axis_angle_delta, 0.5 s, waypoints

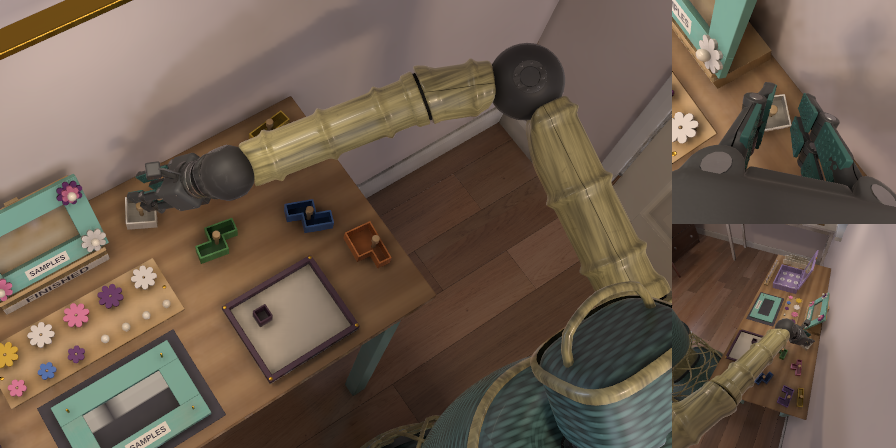R 729 400 98, 42 51 -75, 78 -63 1, 30. Camera 19 475 1532, 34 -23 -91, -37 -92 10

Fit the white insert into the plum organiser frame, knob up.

position: 0.5 1.7 -1.8; rotation: -0.26 -0.72 -0.65 0.1; gripper: 3.0
